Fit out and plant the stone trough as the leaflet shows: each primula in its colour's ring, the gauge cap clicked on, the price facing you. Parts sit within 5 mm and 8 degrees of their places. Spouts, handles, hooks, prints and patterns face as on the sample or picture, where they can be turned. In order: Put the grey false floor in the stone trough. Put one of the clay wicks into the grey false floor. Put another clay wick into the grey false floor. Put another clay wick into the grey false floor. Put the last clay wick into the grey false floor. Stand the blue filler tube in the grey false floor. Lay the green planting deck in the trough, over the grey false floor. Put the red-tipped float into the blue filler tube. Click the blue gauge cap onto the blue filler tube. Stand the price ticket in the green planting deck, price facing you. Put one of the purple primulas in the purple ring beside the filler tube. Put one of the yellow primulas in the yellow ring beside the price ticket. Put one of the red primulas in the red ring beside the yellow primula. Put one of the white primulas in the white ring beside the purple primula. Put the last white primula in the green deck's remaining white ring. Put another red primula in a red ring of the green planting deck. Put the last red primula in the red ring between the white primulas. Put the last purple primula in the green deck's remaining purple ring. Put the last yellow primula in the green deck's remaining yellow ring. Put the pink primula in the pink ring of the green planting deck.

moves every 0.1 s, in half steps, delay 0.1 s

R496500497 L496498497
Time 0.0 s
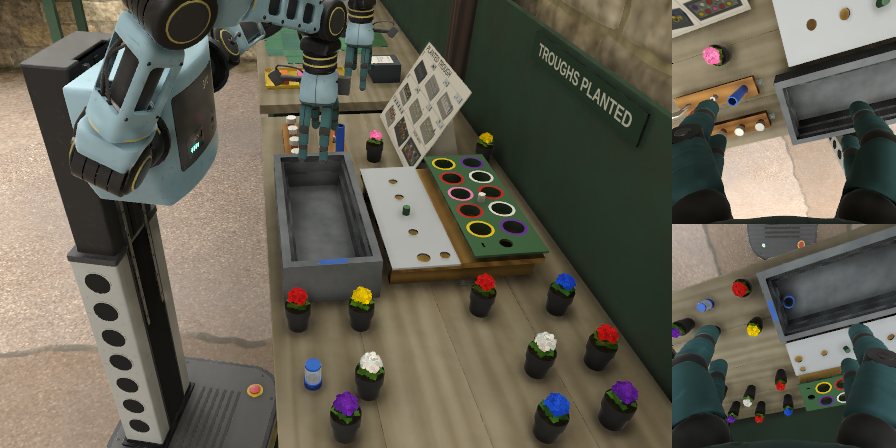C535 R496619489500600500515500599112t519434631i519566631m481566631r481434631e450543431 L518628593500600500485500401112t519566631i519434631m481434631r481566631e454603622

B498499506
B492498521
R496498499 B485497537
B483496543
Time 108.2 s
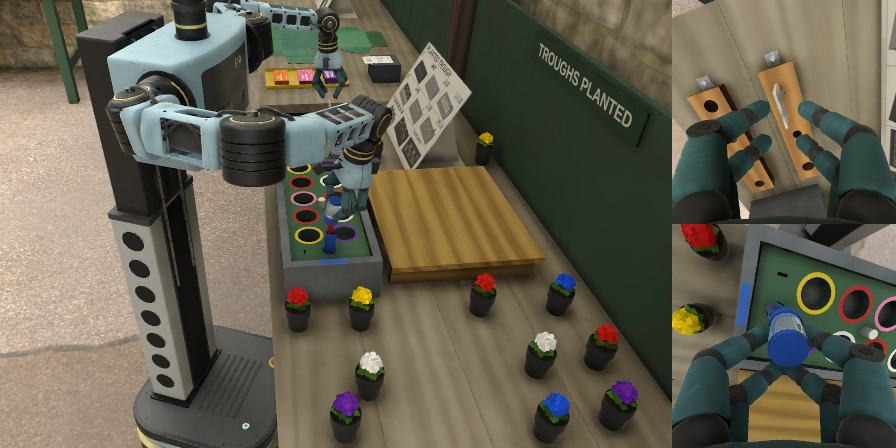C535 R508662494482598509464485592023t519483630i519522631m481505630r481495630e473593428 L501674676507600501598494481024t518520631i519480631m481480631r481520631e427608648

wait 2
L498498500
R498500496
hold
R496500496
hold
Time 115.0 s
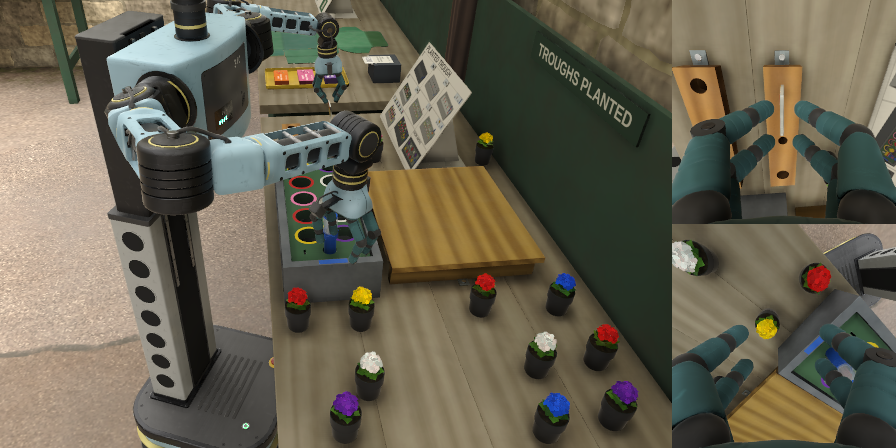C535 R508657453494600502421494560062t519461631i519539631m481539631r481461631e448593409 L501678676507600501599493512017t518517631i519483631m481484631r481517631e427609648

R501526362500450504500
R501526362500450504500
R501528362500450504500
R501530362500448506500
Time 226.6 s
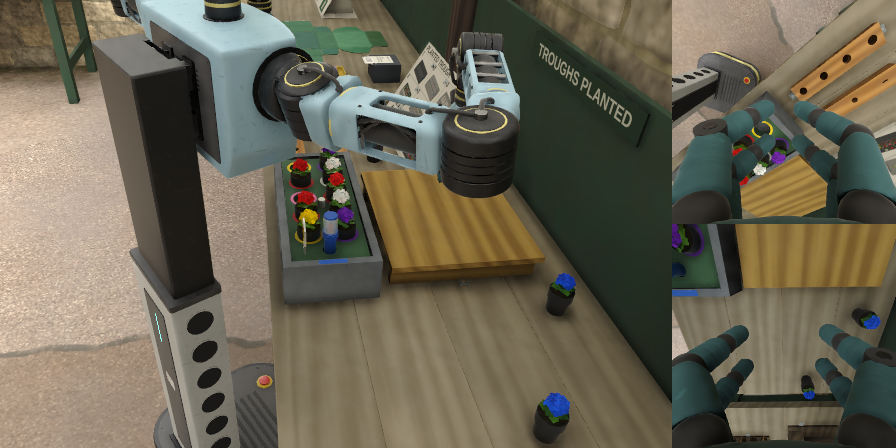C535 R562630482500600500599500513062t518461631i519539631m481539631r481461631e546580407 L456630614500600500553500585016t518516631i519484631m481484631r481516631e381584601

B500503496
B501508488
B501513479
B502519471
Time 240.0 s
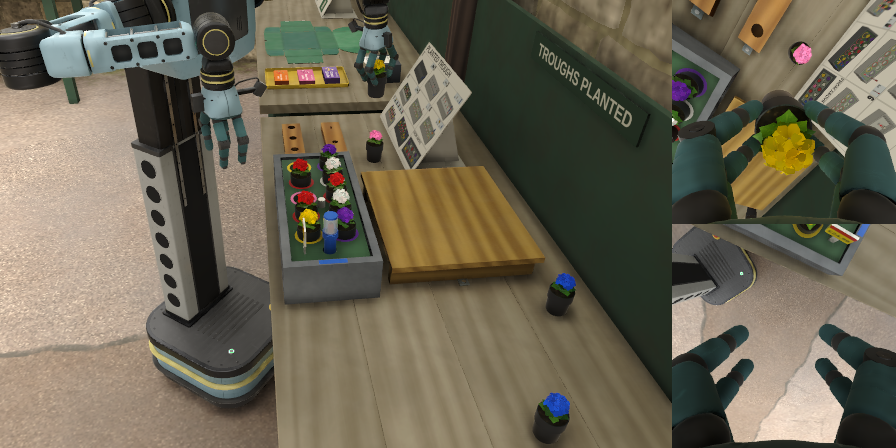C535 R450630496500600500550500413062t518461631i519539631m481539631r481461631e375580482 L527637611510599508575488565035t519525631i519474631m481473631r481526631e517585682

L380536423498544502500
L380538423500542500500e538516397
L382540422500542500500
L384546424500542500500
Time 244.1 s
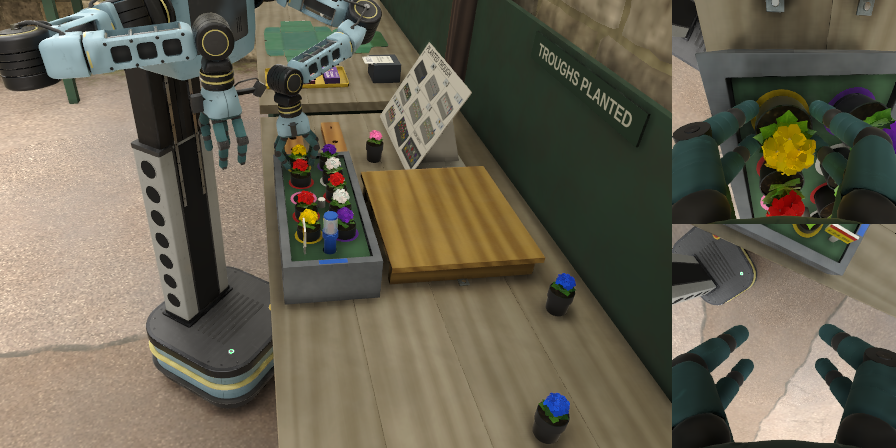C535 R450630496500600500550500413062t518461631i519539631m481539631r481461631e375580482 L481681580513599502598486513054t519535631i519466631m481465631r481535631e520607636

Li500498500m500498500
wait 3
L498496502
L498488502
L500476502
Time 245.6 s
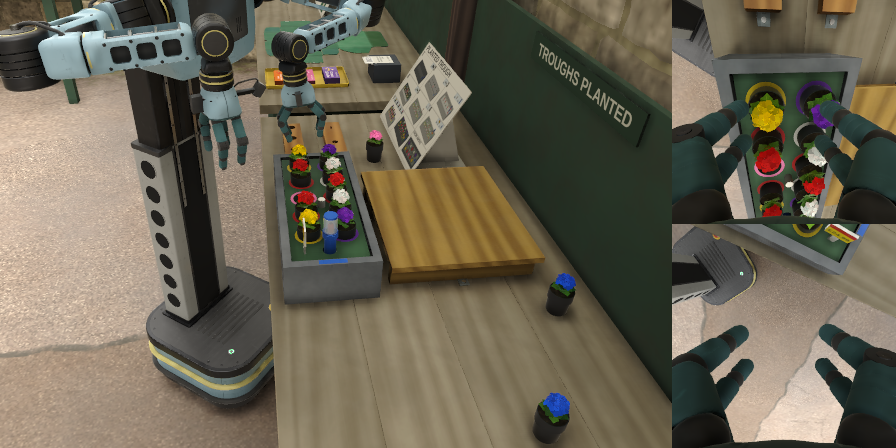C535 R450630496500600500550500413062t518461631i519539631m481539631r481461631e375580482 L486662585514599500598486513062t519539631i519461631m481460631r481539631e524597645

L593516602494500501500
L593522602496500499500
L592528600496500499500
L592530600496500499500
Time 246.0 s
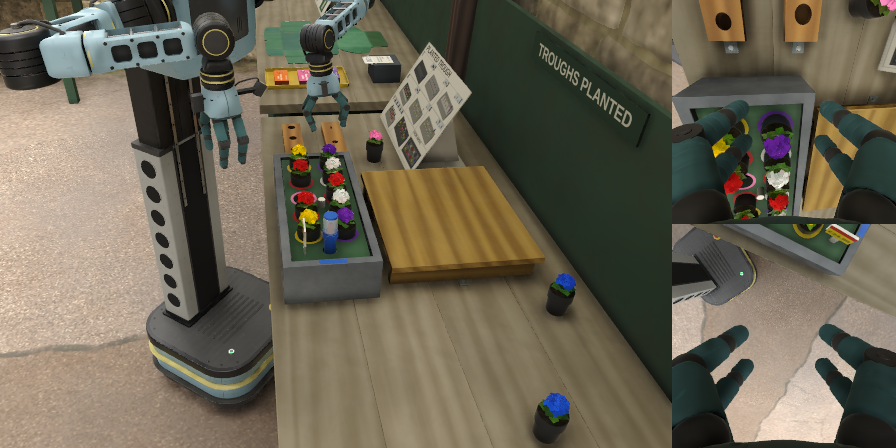C535 R450630496500600500550500413062t518461631i519539631m481539631r481461631e375580482 L503664602512599496598488513062t519539631i519461631m481460631r481539631e518593678

L592534600494500499500
L592536600494500499500
L592538600494500499500
L590542597496500499500
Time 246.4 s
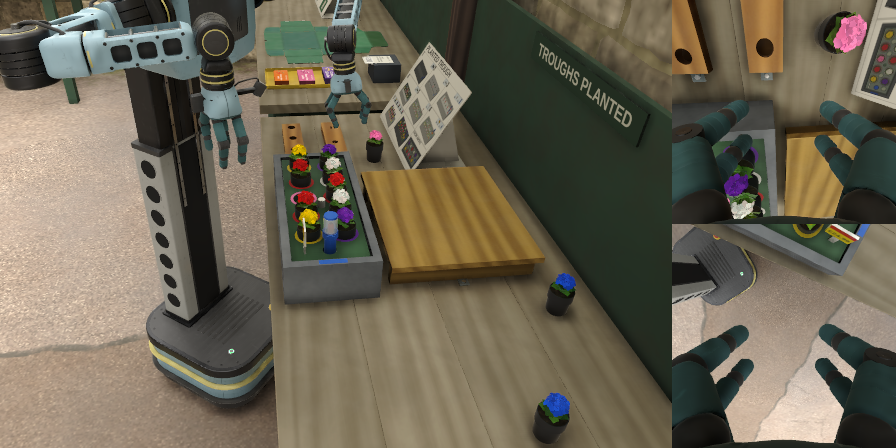C535 R450630496500600500550500413062t518461631i519539631m481539631r481461631e375580482 L518669618512599493599489513062t519539631i519461631m481460631r481539631e506590696

L584546592496500499500
L576548581496500499500
L557546561
L536538541
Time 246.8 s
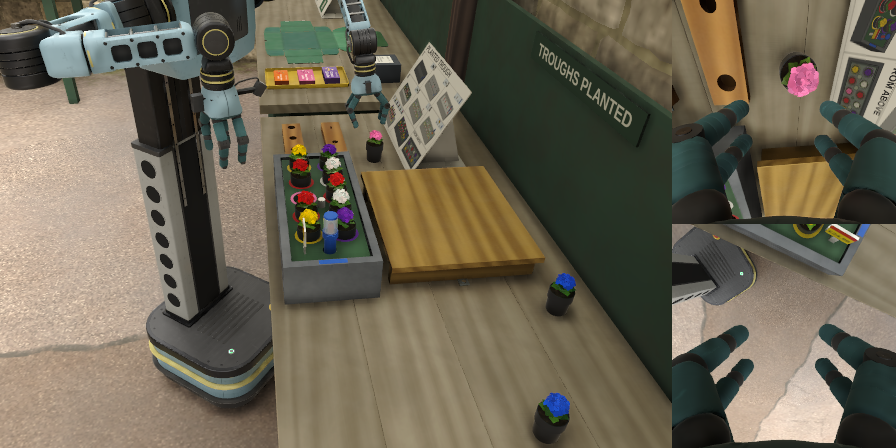C535 R450630496500600500550500413062t518461631i519539631m481539631r481461631e375580482 L532677632511599490599490513062t519539631i519461631m481460631r481539631e500589702

L517526523500500498500
hold
hold
hold
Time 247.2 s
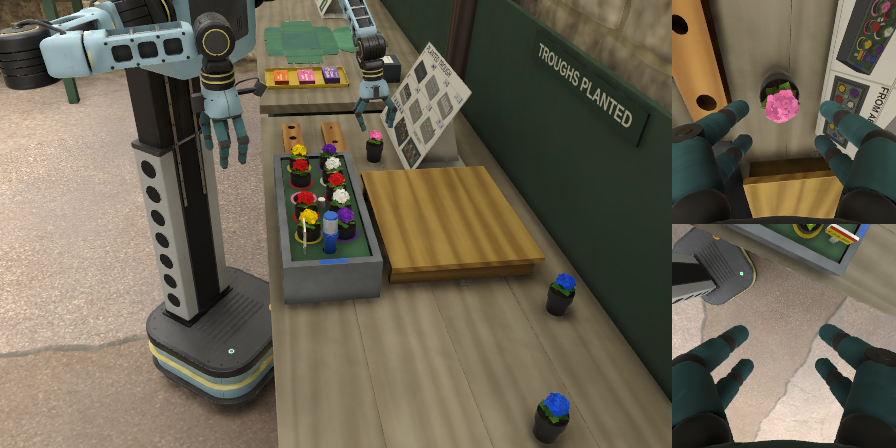C535 R450630496500600500550500413062t518461631i519539631m481539631r481461631e375580482 L535681636512599489599490513062t519539631i519461631m481460631r481539631e499589702

hold
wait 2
L496498499
hold
hold
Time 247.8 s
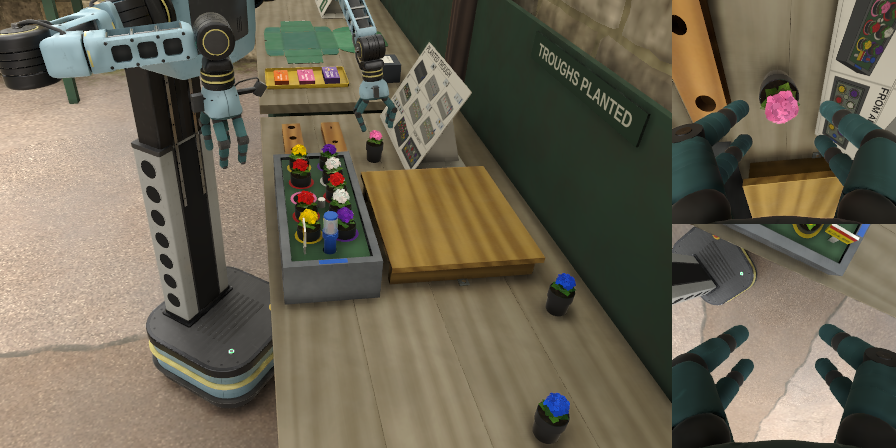C535 R450630496500600500550500413062t518461631i519539631m481539631r481461631e375580482 L535681636512599489599489513062t519539631i519461631m481460631r481539631e499589702

hold
hold
L498528502t500495500i500505500m500505500r500495500
L500556502
L498576502t500495500i500505500m500505500r500495500
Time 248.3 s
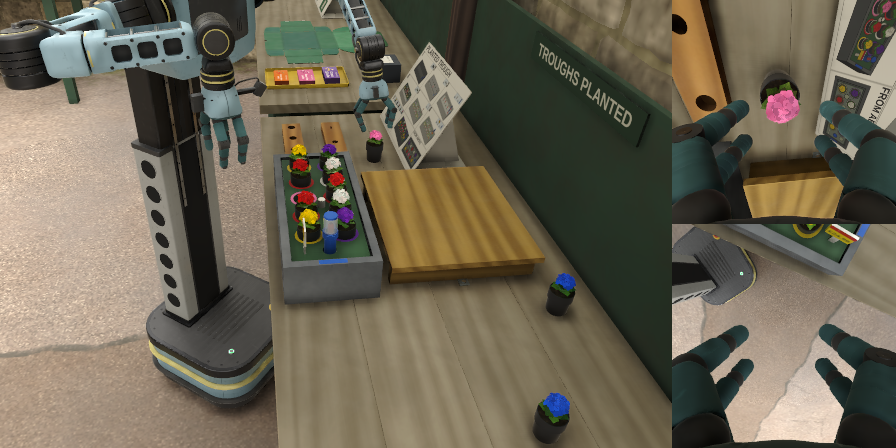C535 R450630496500600500550500413062t518461631i519539631m481539631r481461631e375580482 L535683636512599490599489514058t519537631i519463631m481462631r481537631e501590701

L498578502t500495500i500505500m500505500r500495500e532520468
L498564500t500495500i500505500m500505500r500495500
L498544500t500495500i500505500m500505500r500495500
L498524500t500495500i500505500m500505500r500495500
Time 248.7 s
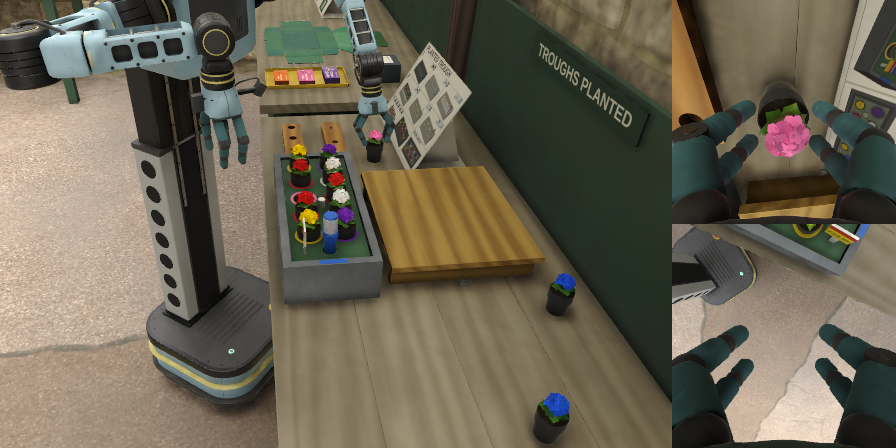C535 R450630496500600500550500413062t518461631i519539631m481539631r481461631e375580482 L535695636512599489599490514046t519531631i519469631m481468631r481531631e505593696

Lt500495500i500505500m500505500r500495500
L498504502t500496500i500505500m500505500r500495500
L498498502t500499500i500501500m500505500r500498500
L498482500t500499500i500503500m500503500r500497500
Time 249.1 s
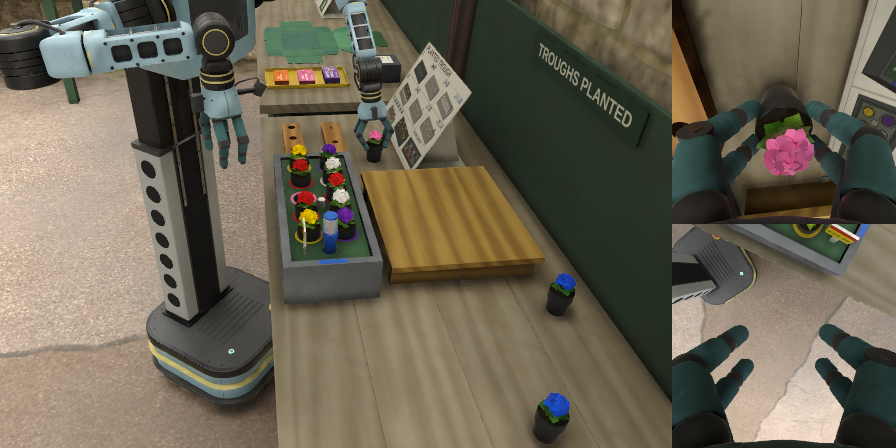C535 R450630496500600500550500413062t518461631i519539631m481539631r481461631e375580482 L535697636512599489599489513038t519527631i519472631m481472631r481528631e505594696

L497462497t500495499i500508498m500507498r500492498
L487432480t500492498i500512497m500511497r500487497
L477410460t500494499i500510498m500509498r500490498
L464394440i500510498m500509498r500490498
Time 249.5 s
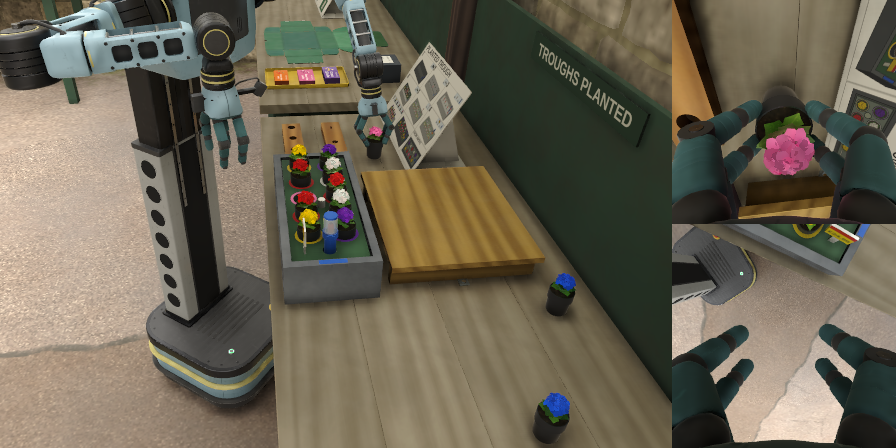C535 R450630496500600500550500413062t518461631i519539631m481539631r481461631e375580482 L534691634512599489598489514036t519525631i519474631m481474631r481526631e503592698

L459388425t500494498i500511497m500511497r500489497
L452388414t500493498i500513497m500512497r500487497
L448394407t500492498
L445402402m500513497e548490450
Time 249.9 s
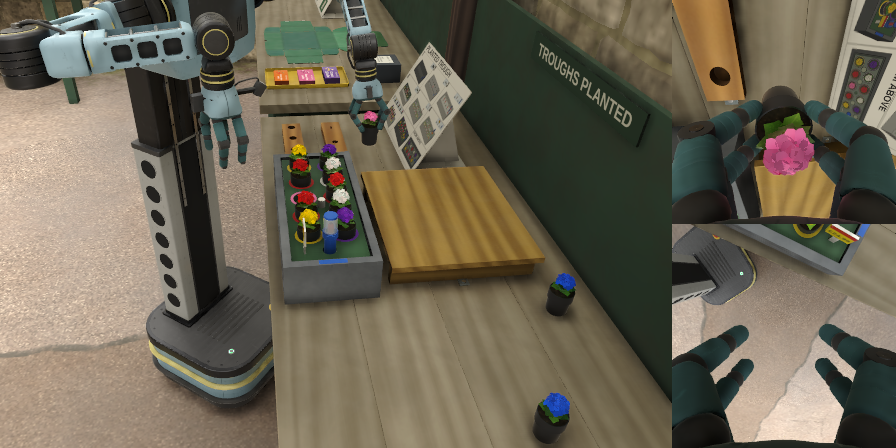C535 R450630496500600500550500413062t518461631i519539631m481539631r481461631e375580482 L528673622512599489598489514035t519525630i519474631m481474631r481526631e505590696

L441410394e560488431
L438420389e568486411
L435430385
L432440380
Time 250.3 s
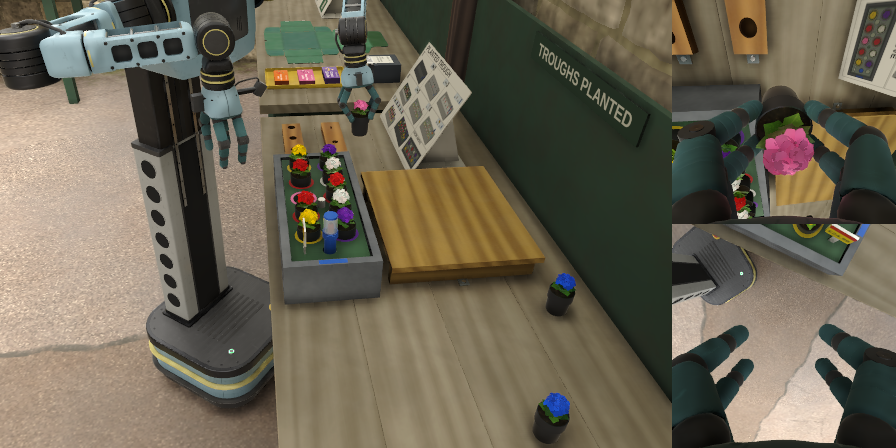C535 R450630496500600500550500413062t518461631i519539631m481539631r481461631e375580482 L519659605512599489598489514035t519525630i519474631m481474631r481526631e516588683

L429450377
L429460375
L428468373e533496345
L428476371e520494344
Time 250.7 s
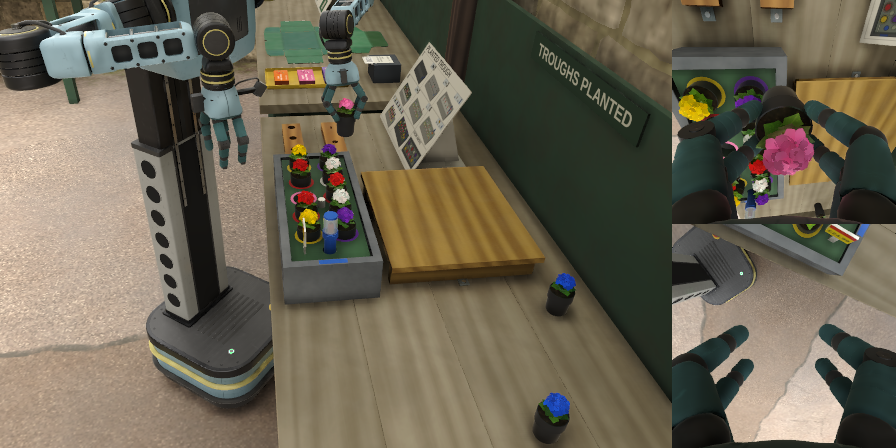C535 R450630496500600500550500413062t518461631i519539631m481539631r481461631e375580482 L508651585512599490598489514035t519525630i519474631m481474631r481526631e524587660

L426484371e503494339
L426496371
L426510371
L430534379
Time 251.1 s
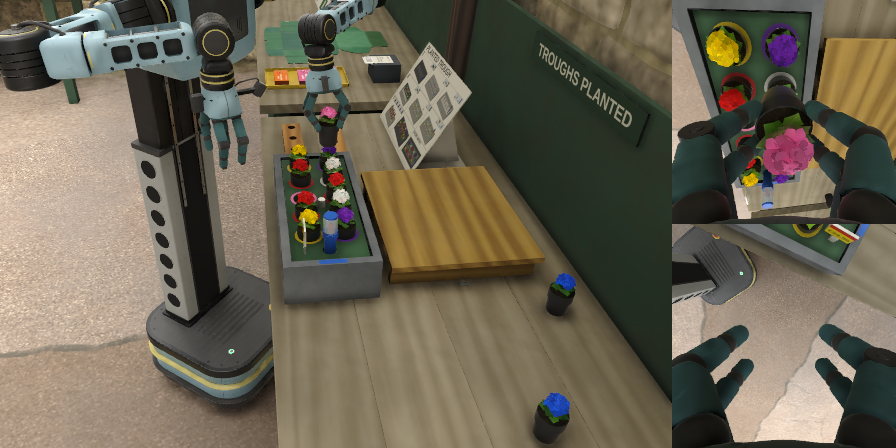C535 R450630496500600500550500413062t518461631i519539631m481539631r481461631e375580482 L497649564512599491598489513035t519525630i519474631m481474631r481526631e524587634

L436558387
L449584411
L465600436
L480594466
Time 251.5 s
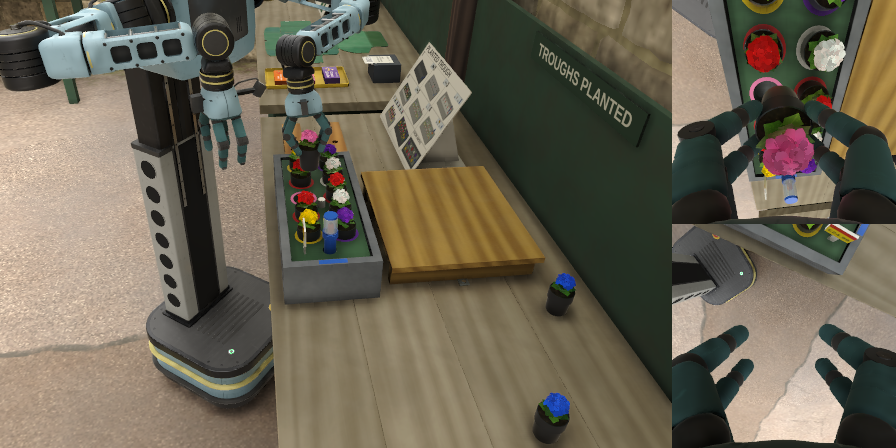C535 R450630496500600500550500413062t518461631i519539631m481539631r481461631e375580482 L487659546512599491599489514035t519525630i519474631m481474631r481526631e516594616

L490574484
L497546497
L500524502
hold
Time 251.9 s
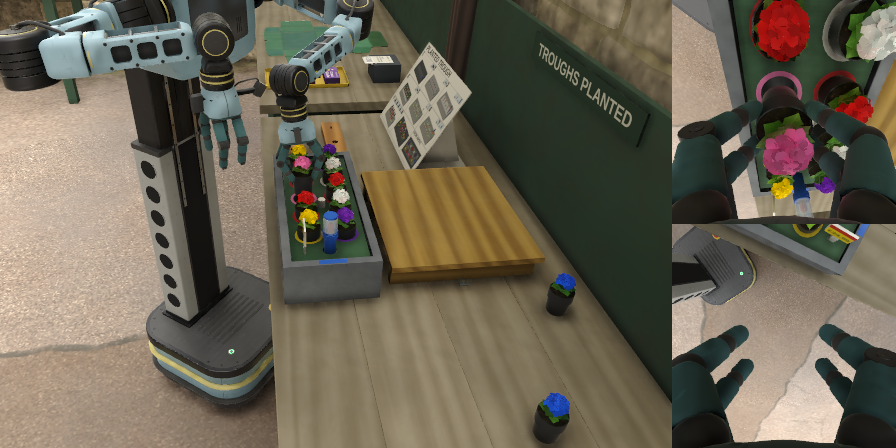C535 R450630496500600500550500413062t518461631i519539631m481539631r481461631e375580482 L485670542512599490599489514035t519525630i519474631m481474631r481526631e514599614

hold
hold
hold
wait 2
L501498506
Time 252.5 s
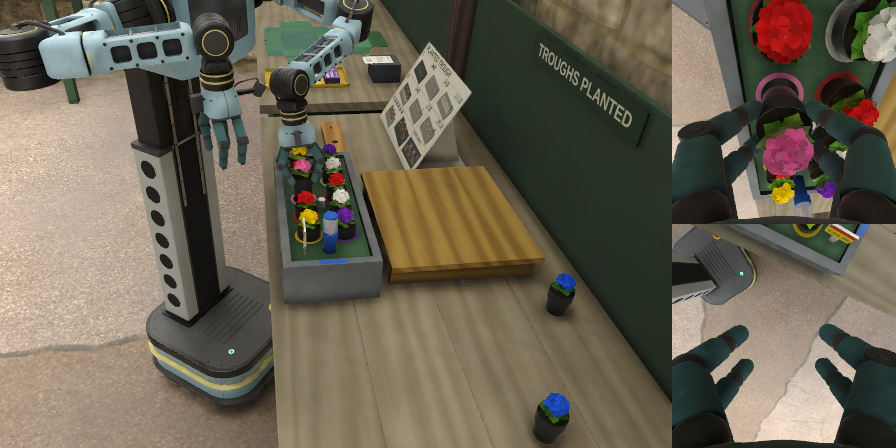C535 R450630496500600500550500413062t518461631i519539631m481539631r481461631e375580482 L485671542512599490599490513035t519525630i519474631m481474631r481526631e514599614

hold
hold
L501500504
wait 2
L500508502498500502500
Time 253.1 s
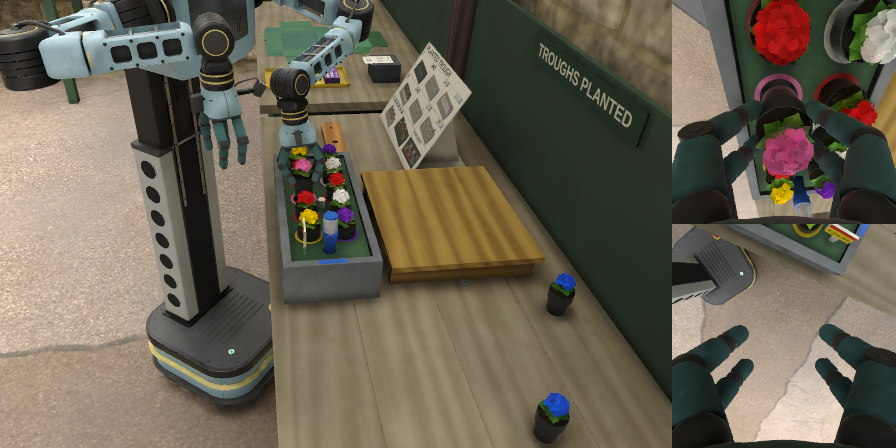C535 R450630496500600500550500413062t518461631i519539631m481539631r481461631e375580482 L485671543512599490599490513035t519525630i519474631m481474631r481526631e514599614

L500518502499500504500
L501534504
L499546504500500502500
L499548504
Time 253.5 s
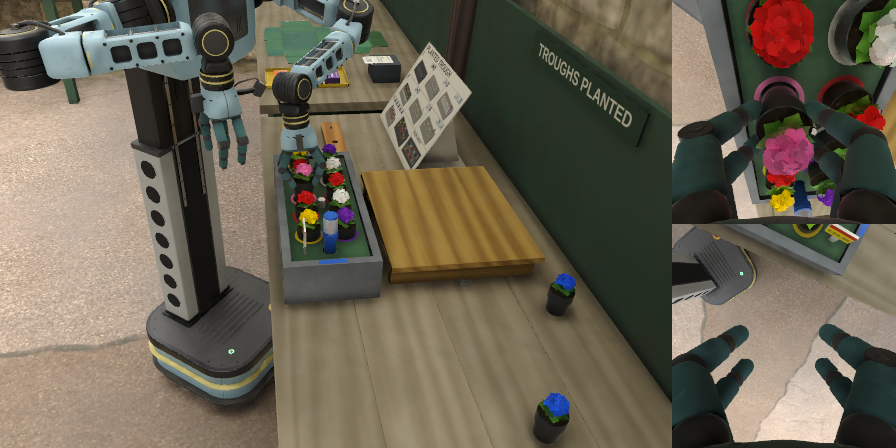C535 R450630496500600500550500413062t518461631i519539631m481539631r481461631e375580482 L485675543510599489599491513035t519525630i519474631m481474631r481526631e514602614

L498540502
L498526502
hold
hold
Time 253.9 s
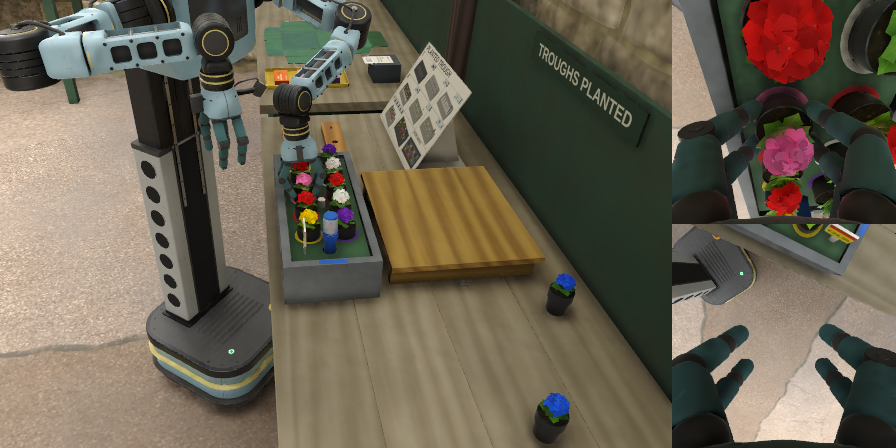C535 R450630496500600500550500413062t518461631i519539631m481539631r481461631e375580482 L485681543510599490599491513035t519525630i519474631m481474631r481526631e513604614

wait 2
Lt500497499i500507498m500506498r500493498
Lt500499500i500499500m500499500r500499500
Lt500502500i500498500m500498500r500502500
Lt500504500i500496500m500496500r500504500
Lt500511500i500490500m500490500r500511500
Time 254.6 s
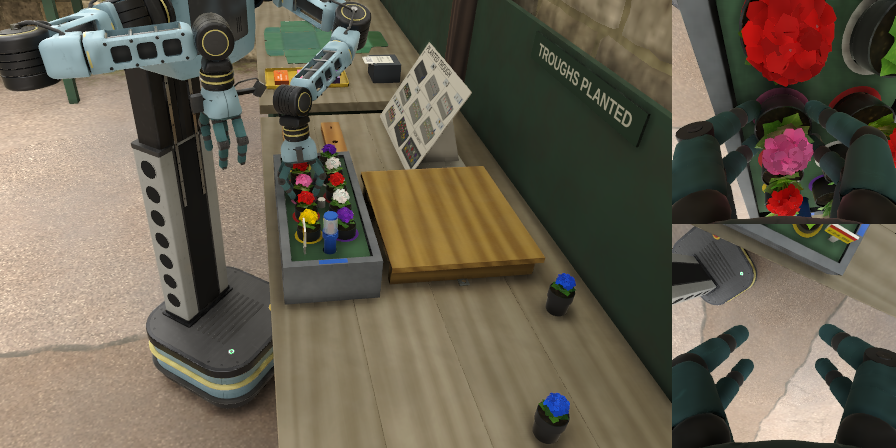C535 R450630496500600500550500413062t518461631i519539631m481539631r481461631e375580482 L485681543510599490599491513039t519526630i519471631m481472631r481527631e513604614

Lt500513501i500488500m500488500r500513500
Lt500509500i500492500m500492500r500509500
Lr500504500
Lt499501500
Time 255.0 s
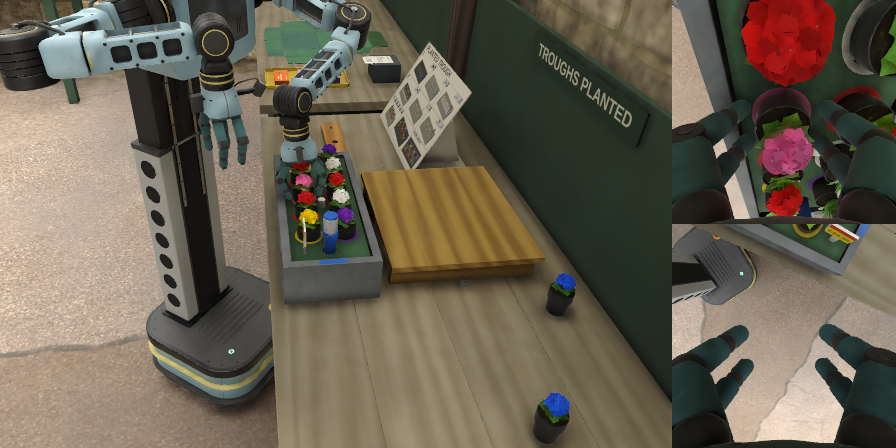C535 R450630496500600500550500413062t518461631i519539631m481539631r481461631e375580482 L485681543510599490599491513062t519539631i519461631m481461631r481539631e513604614

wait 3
L498492502
L498482502
L498460502
L501434504
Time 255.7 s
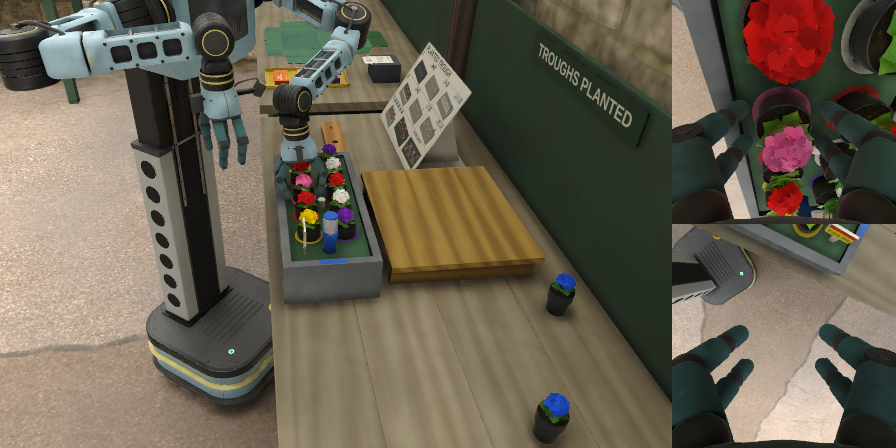C535 R450630496500600500550500413062t518461631i519539631m481539631r481461631e375580482 L485679543510599489599491513062t518539631i519461631m481461631r481539631e513603614

L509410502e515452503
L524392499
L548386495
L574388491
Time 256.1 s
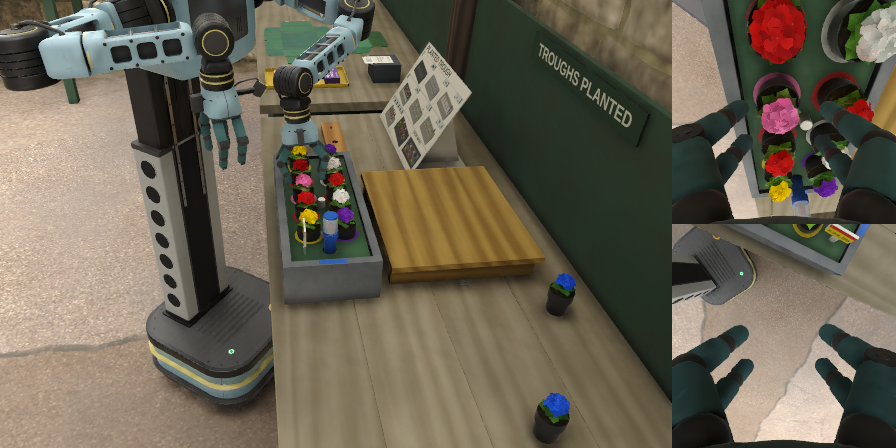C535 R450630496500600500550500413062t518461631i519539631m481539631r481461631e375580482 L488665542510599489599491514062t518539631i519461631m481461631r481539631e516595616

L596398489
L606412486
L596440489
L572474492
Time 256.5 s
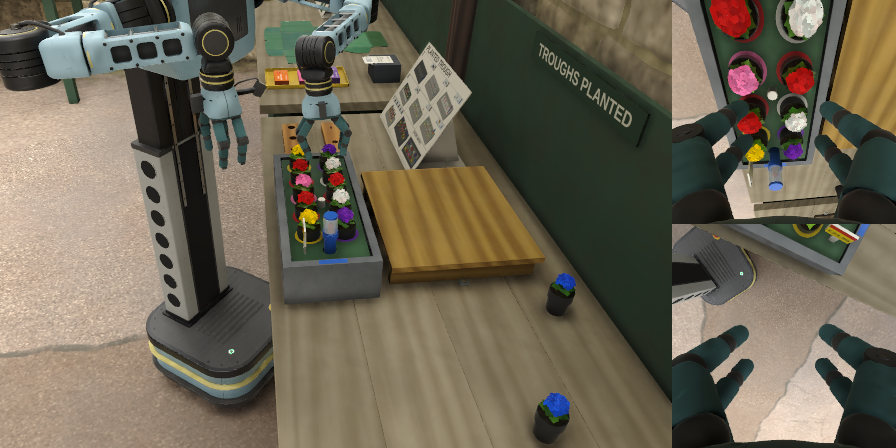C535 R450630496500600500550500413062t518461631i519539631m481539631r481461631e375580482 L502649540510599489599492513062t518539631i519461631m481461631r481539631e519588619

L544500496
hold
hold
hold
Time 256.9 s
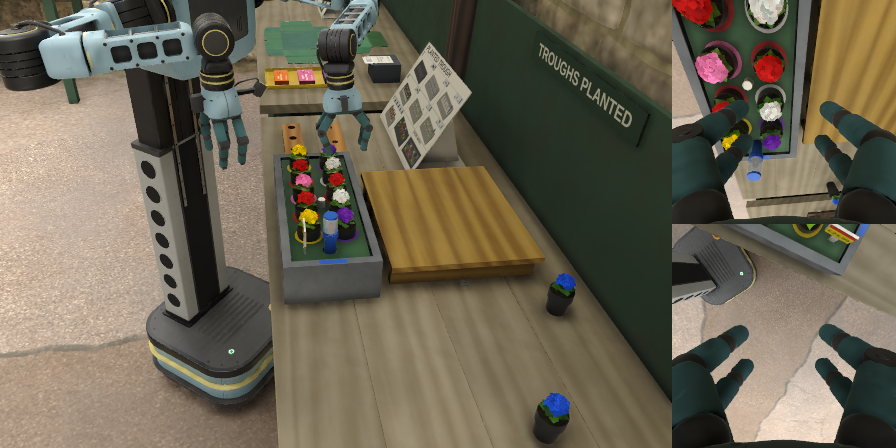C535 R450630496500600500550500413062t518461631i519539631m481539631r481461631e375580482 L510648539510599490599492513062t518539631i519461631m481461631r481539631e519588620

hold
hold
hold
hold
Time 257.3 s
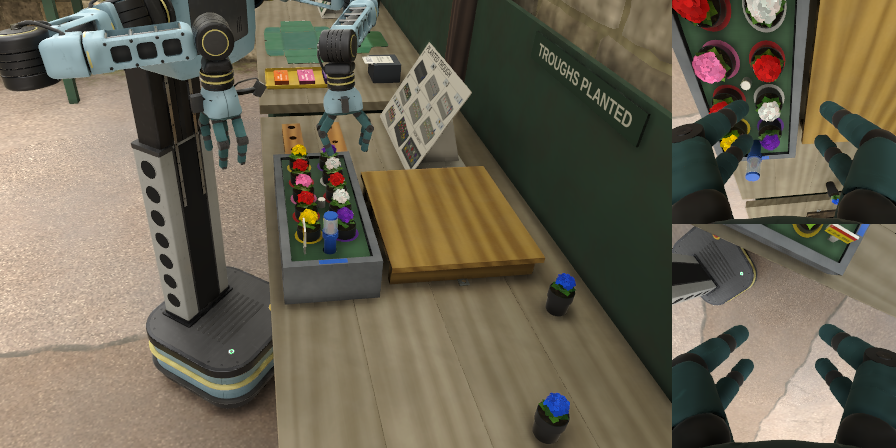C535 R450630496500600500550500413062t518461631i519539631m481539631r481461631e375580482 L510648539510599490599491513062t518539631i519461631m481461631r481539631e519588620

hold
hold
hold
hold
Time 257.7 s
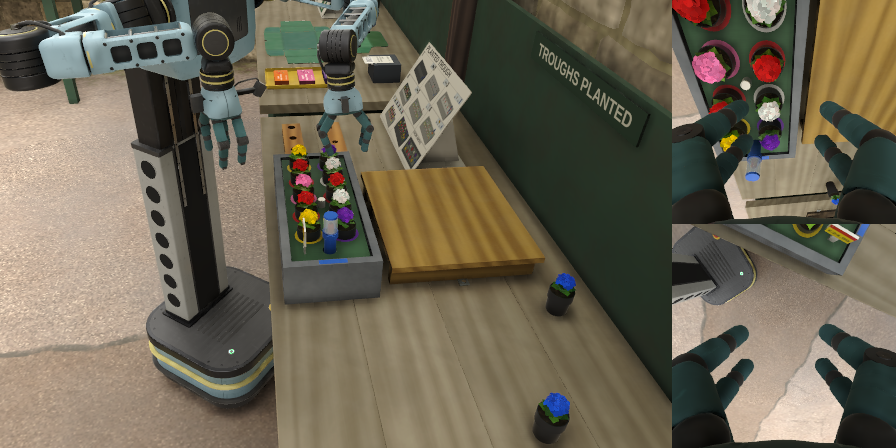C535 R450630496500600500550500413062t518461631i519539631m481539631r481461631e375580482 L510648539510599490599491513062t518539631i519461631m481461631r481539631e519588620

done
